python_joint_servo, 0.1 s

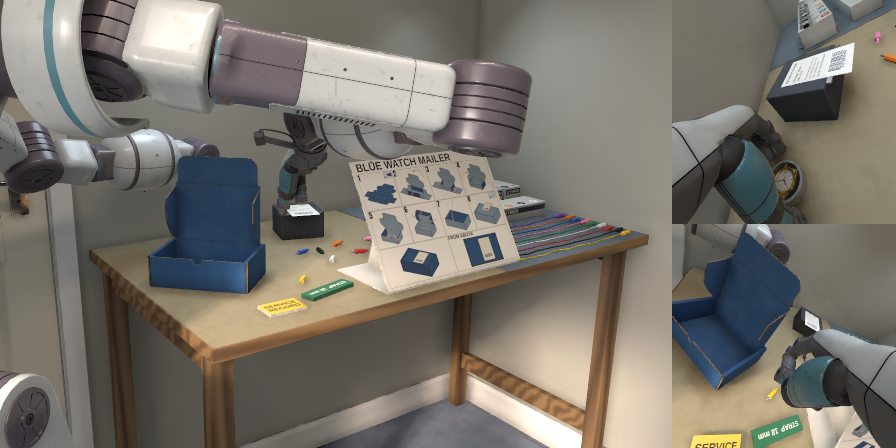R joints 68 75 -70 127 54 -52 35, 558 -281 175, 0 0 -100, 91 40 -1, 0, tips 44 96 117, 40 136 150, 7 50 80. L joints 71 8 -54 46 38 -50 13, 943 7 20, 0 0 -100, -95 31 0, 84, tips 21 -6 153, 30 -111 155, 6 -110 154. Torso joints 540. Base. Camera -807 -721 557, 93 24 -26, 25 -97 1
right.servo_j([1.184, 1.315, -1.215, 2.219, 0.949, -0.910, 0.614])
right.gripper.move(0.000)
right.move_thumb(0.044, 0.096, 0.117)
right.move_index(0.040, 0.136, 0.150)
right.move_middle(0.007, 0.050, 0.080)
left.servo_j([1.232, 0.140, -0.937, 0.802, 0.668, -0.878, 0.235])
left.gripper.move(0.084)
left.move_thumb(0.021, -0.006, 0.153)
left.move_index(0.030, -0.111, 0.155)
left.move_middle(0.006, -0.110, 0.154)
torso.move(0.540)
base.move(0.000, 0.000, 0.000)

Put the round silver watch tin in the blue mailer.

right.servo_j([1.185, 1.314, -1.215, 2.217, 0.950, -0.911, 0.613])
left.servo_j([1.233, 0.138, -0.937, 0.793, 0.670, -0.878, 0.231])
left.move_index(0.030, -0.110, 0.155)
